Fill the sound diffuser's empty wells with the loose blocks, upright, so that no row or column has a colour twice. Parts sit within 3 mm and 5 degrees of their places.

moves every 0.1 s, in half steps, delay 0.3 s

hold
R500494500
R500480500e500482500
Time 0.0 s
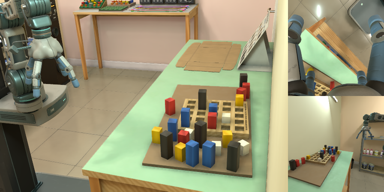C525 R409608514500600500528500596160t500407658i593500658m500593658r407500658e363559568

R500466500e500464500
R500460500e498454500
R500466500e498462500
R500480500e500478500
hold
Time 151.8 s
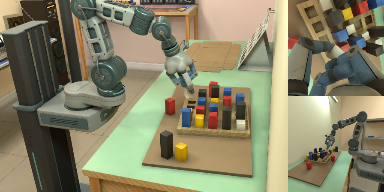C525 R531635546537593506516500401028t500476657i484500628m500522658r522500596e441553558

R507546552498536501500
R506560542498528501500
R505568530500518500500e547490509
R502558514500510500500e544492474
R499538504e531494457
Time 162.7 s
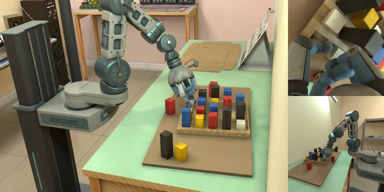C525 R534660564534590471469482407042t500475653i484500628m500536660r522500596e466552564

Rm500496499
Rm500494499
Rm500493499
Rm500493499
R500498500502500499500m500493499
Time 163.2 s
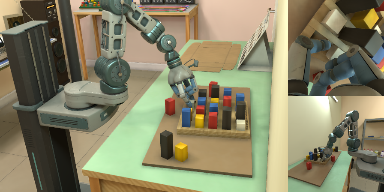C525 R534660564534590471469482407039t500472658i484500628m500530658r522500596e466552564

R500490500510500497500m500494498e481498470
R500480500519500492500m500496498e464496450
R499472496522500491500m500498498e456496442
R498468492523500493500m500500498e452496444
R489456472516504499500m500503499
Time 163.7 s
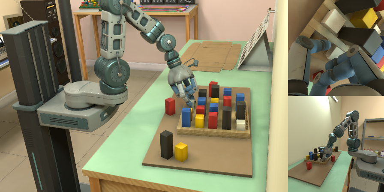C525 R534659564535590473468485406036t500472658i484500628m500527658r522500596e464552562

R479444446508508506500m500503501
R473450425505512511500
R469466411507514515500m500501501
R467478403507516515500m500501501
R464486402507516515500
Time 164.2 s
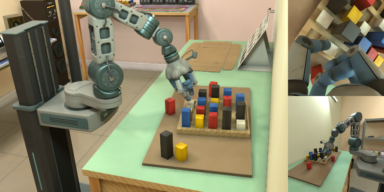C525 R532649559537592487465500406036t500472658i484500628m500527656r522500596e450551548

R464490402507516515500
R464492402507516515500
R464494402507516515500
R464494402506516513500
R466494402508516512500
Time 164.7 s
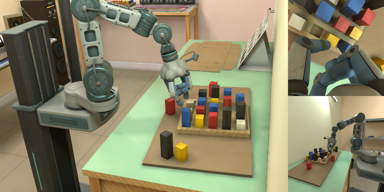C525 R523643534524596488453501412038t500472658i484500628m500529658r522500596e442551542

R464492402508516512500e511502466
R464494402508516512500
R465498404510516512500
R469502411510514512500
R473504423507512510500
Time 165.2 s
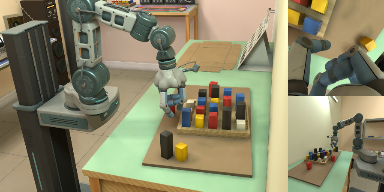C525 R513641509510599493441500420038t500472658i484500628m500529658r522500596e442551536

R479506444504508507500
R488510468501506504500
R496508487
hold
R500500500500500500500
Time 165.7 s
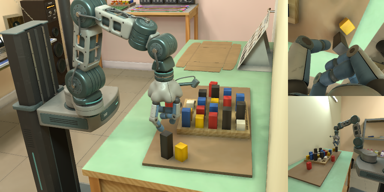C525 R505641487501600500432501427038t500472658i484500628m500529658r522500596e448553526

R500498500
hold
R500502500
R500516500
R500530500
R500532500
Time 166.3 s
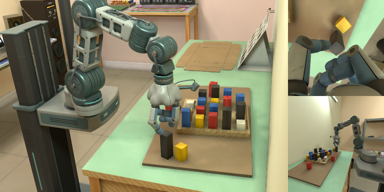C525 R504642485500600500431500428038t500472658i484500628m500529658r522500596e448553525

R500526500
R500514500
hold
hold
Rt500504500m500493500
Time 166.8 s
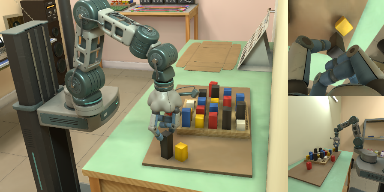C525 R504648485500600500431500428038t500472658i484500628m500529658r522500596e450554523

hold
hold
hold
Rt500502499m500496499
Rt500503499m500495498
Rm500494498
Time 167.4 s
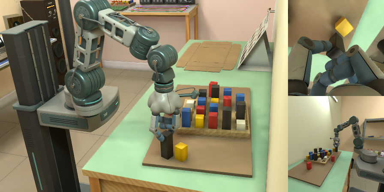C525 R504649485500600500431500428030t500475658i484500628m500523658r522500596e450554523

Rt500504499m500494497
Rm500493497
Rt500505499
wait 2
R501478504
R503454510500498500500
R510432526500494500500
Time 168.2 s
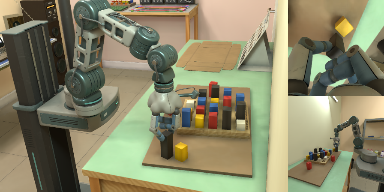C525 R504649485500600500431500428028t500476658i484500628m500522658r522500596e450554523

R517422543500490500500
R527428563500484500500
R531440576500482500500e492496528
R536456585501480502500
R537466589501480502500
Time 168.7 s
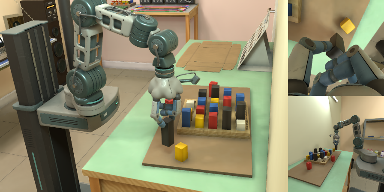C525 R506636490500600500434500425028t500476658i484500628m500522658r522500596e447552528

R538474593500478500500
R539480595500478500500
R538486593502478499500
R539492595502478501500
R539502595500476500500
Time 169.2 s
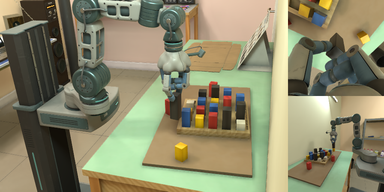C525 R515625513500600499448500414028t500476658i484500628m500522658r522500596e447551536

R538512593500478500500
R534534586502480499500
R531552574502482499500
R522566554502486499500
R514568531500492500500
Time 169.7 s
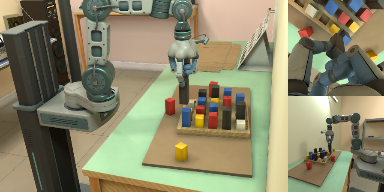C525 R526624540500600499468499405028t500476658i484500628m500522658r522500596e456552544

R506556513e518506497
R501536504
R498516501
hold
R500500500
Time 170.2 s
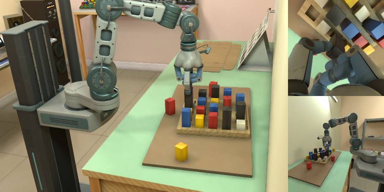C525 R531640550499600500477499403028t500476658i484500628m500522658r522500596e463553545

hold
hold
hold
R500502500502498499500
R502506499
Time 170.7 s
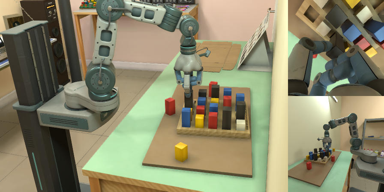C525 R531641550500600500477500403028t500476658i484500628m500522658r522500596e463553545

R502510499502498499500
R500512500
R499512498
R500510500
R500510500
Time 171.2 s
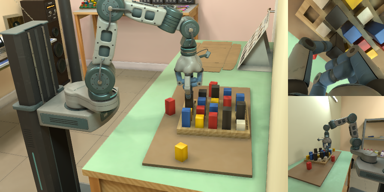C525 R531643550500600501478501402028t500476658i484500628m500522658r522500596e463553545

R500510500
R500508500
R500504500
hold
hold
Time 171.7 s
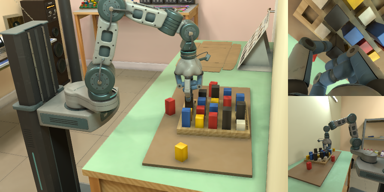C525 R531646550500600501478501402028t500476658i484500628m500522658r522500596e464553545

Rt500491500m500506500
Rt500487499m500508500
Rt500489498m500507499
Rt500496499m500504500
Rt500504500m500501500
Rt500506501m500499500
hold
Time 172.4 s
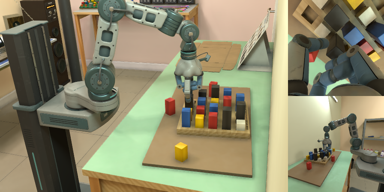C525 R531646550500600501478501402044t500465657i484500628m500528657r522500596e464553545

Rt500503500m500499500
Rt500502500
hold
hold
R499476498
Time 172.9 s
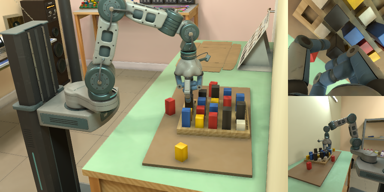C525 R531646550500600501478501402039t500471657i484500628m500529657r522500596e464553545

R497454490498498501500
R490456459498484501500
R484474427498470501500
R481494408500462500500
R480506406500460500500
R481514408500460500500
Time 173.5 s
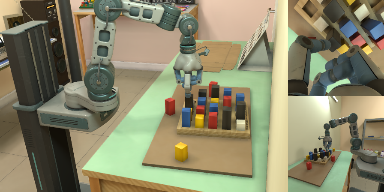C525 R530639545500600500486500401038t500472658i484500628m500529657r522500596e461553544

R481518408500462500500
R481520408500462500500
R481520408498460501500
R481520408498460501500
R479520408500460500500
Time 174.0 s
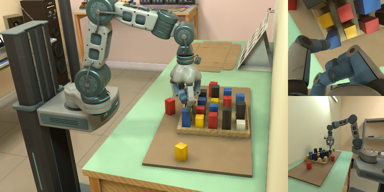C525 R524642518500600501524501403038t500472658i484500628m500529657r522500596e458554534

R479520408499460498500
R481522410498460499500
R482522418498464501500
R485522429500470500500
R488520447500478500500
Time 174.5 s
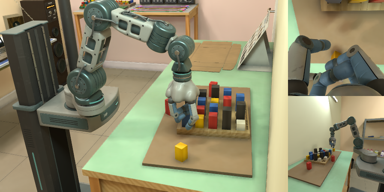C525 R519647496500600501555500416038t500472658i484500628m500529657r522500596e458556525

R494516466498486499500
R498508486498492499500e497506489
R499502496
R498500501500500500500
R501500502
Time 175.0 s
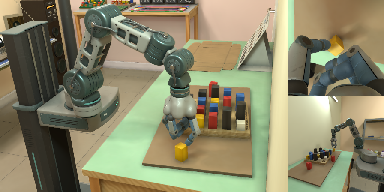C525 R516652481500600500571500430038t500472658i484500628m500529657r522500596e459560517

R501502502
R500516500
R500530500
R502532499
R500524500
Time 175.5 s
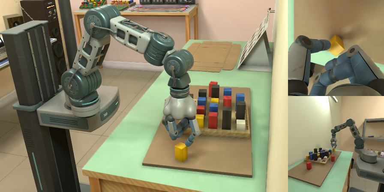C525 R516652481500600500572500430038t500472658i484500628m500529657r522500596e459560516

R500514500
hold
hold
hold
Rt500504500m500494500
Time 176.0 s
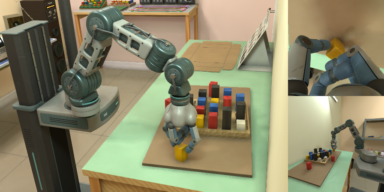C525 R516659481500600500572500430038t500472658i484500628m500529657r522500596e461562515

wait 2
Rm500497500
Rt500502500m500496500
Rm500495500
Rt500503499m500494499
Rt500504498m500493498
hold
Rt500505498m500493497
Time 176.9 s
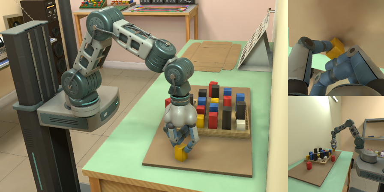C525 R516659481500600500572500430029t500475658i484500628m500523658r522500596e461562515

hold
hold
R507482510
R519462521500496500500
R535448542500490500500
R549446558501484502500
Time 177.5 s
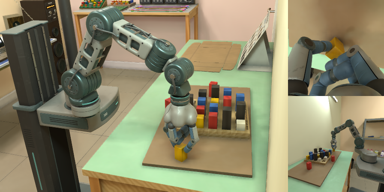C525 R516658482500600500572500430028t500475658i484500628m500522658r522500596e461561516

R558450568500482500500
R561456571500482500500
R561460571500482500500
R564462573500482500500
R564464575500480500500
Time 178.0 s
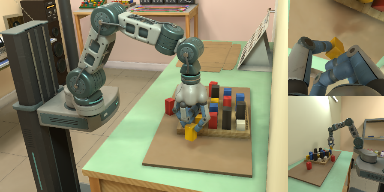C525 R527646495500600500579500439028t500475658i484500628m500522658r522500596e464559522

R562464575501480502500
R562464573501482502500
R564466573500482500500
R564466575499480498500e548520529
R564470575500480500500e553524532
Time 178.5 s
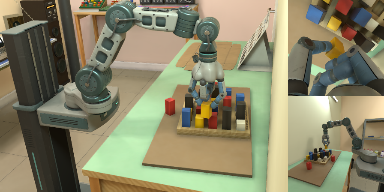C525 R544635514499600500589501454028t500475658i484500628m500522658r522500596e474560531

R562486573502480499500
R561510571500482500500
R549546558500486500500
R535574542499490498500
R519586521501494498500
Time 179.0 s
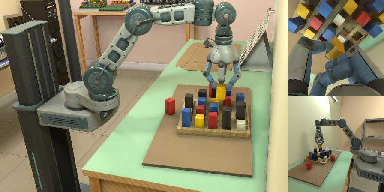C525 R561629533500600500595500470028t500475658i484500628m500522658r522500596e488565539

R509580510
R502560501
R500538500500500500500
R500516500
R500506500
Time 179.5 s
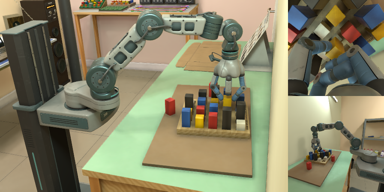C525 R568648542500600500597500476028t500475658i484500628m500522658r522500596e496571544

hold
hold
hold
R500504500499498496500
R498508501498496494500
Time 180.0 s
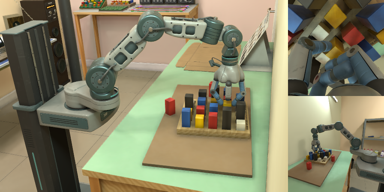C525 R568651541500600500597500476028t500475658i484500628m500522658r522500596e497572544

R498510499
R500510500
R500512500
R500512500
R500510500
R500510500
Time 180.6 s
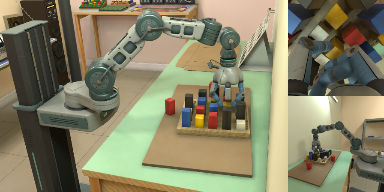C525 R568654542502600499598498478028t500475658i484500628m500522658r522500596e496572544

hold
R500502500
hold
hold
Rt500497500m500503500
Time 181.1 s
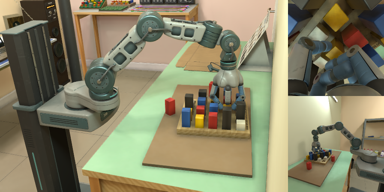C525 R568656542502600499598498478028t500476658i484500628m500522658r522500596e496573544

Rt500495500m500505500
Rt500494500m500506500
Rt500497500m500504500
Rt500501500m500501500
Rt500504500m500498500
hold
Rt500502500
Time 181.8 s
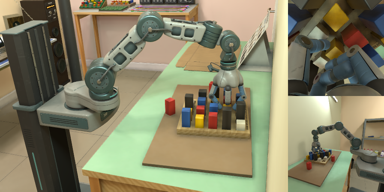C525 R568656542502600499598498478038t500471657i484500628m500528658r522500596e496573544

Rm500500499
hold
hold
R500478500501502502500
R494454502501506504500
R466442512501514504500
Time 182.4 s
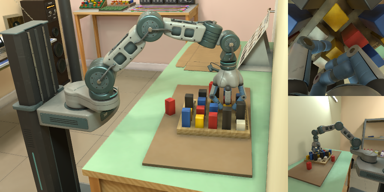C525 R568656542502600499598498478033t500474657i484500628m500526658r522500596e496573544

R436444523501524502500
R416454532500532500500
R407466536501536502500
R405476537501536502500
R403480538501536502500
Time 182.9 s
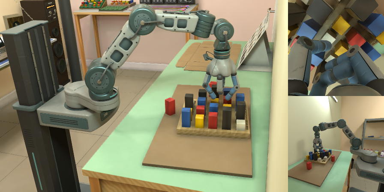C525 R556643546501600500593499463033t500474657i484500628m500526657r522500596e485563545

R403486538501538502500
R403492538501538502500e418478491
R403500538501536502500
R404510535502534501500
R420530532502530501500
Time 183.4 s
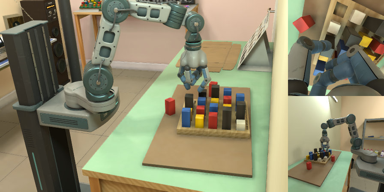C525 R532639556501600499575499434033t500474657i484500628m500526657r522500596e462554544

R439544525501524502500
R464542513501514502500
R485532507501506502500
R496518501
hold
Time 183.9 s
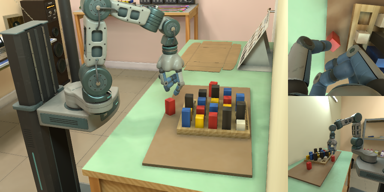C525 R513646563501600499558499418033t500474657i484500628m500526657r522500596e450551543

hold
hold
Rt500498500m500502500
hold
Rt500498500
hold
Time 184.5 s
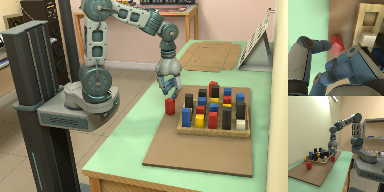C525 R513648563500600500557500418035t500473657i484500628m500527657r522500596e451551543

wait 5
R500518500500498500500
R500532500500496500500
R500534500
R500524500502498499500
R499514498
R499504498500498500500
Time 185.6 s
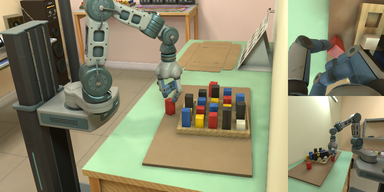C525 R513653563500600500559500419037t500472657i484500628m500528657r522500596e453552543

hold
hold
Rt500504500m500494500
hold
hold
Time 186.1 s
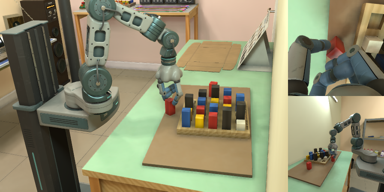C525 R512655563500600500560500420037t500472657i484500628m500528657r522500596e454552544

hold
Rt500502500m500496500
Rm500495499
Rt500503499m500494499
Rm500493498
Rt500504498m500493497
Rm500492496
hold
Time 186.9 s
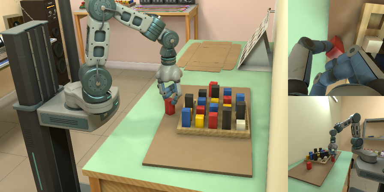C525 R512655563500600500560500420028t500475658i484500628m500523658r522500596e454552544

hold
R507476502500496500500
R514454506500490500500
R527446513500478500500
R539450520500468500500
R546460522500464500500
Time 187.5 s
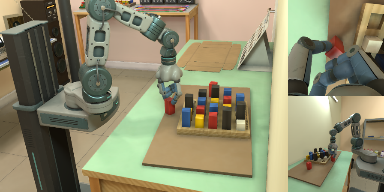C525 R513654563500600500560500420028t500475658i484500628m500522658r522500596e454552544

R546468522500462500500
R546476522500462500500
R546482522500462500500
R546492522500462500500
R544502522499464498500
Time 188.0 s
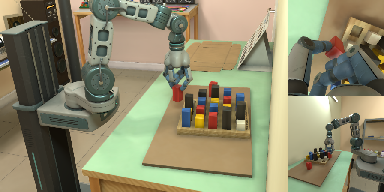C525 R524641568500600500582500442028t500475658i484500628m500522658r522500596e460553547

R539522520499468498500
R534538517500472500500
R521540508500484500500
R509532503499494498500
R501516502499498498500
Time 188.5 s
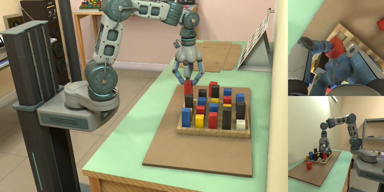C525 R535642573500600500596500472028t500475658i484500628m500522658r522500596e471556552

R498506501
hold
hold
hold
R500504500
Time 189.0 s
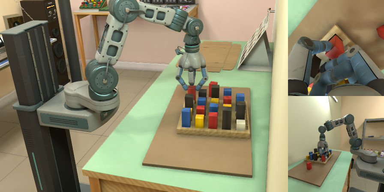C525 R537648574500600500597500477028t500475658i484500628m500522658r522500596e473557553

R500508500
R499510498
R499510498
R500512500
R500512500
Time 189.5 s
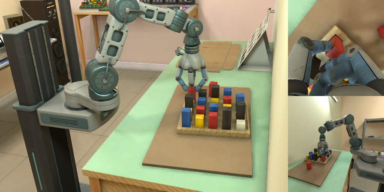C525 R537649574500600500597500477028t500475658i484500628m500522658r522500596e474557553

R500512500
R500510500
hold
hold
hold
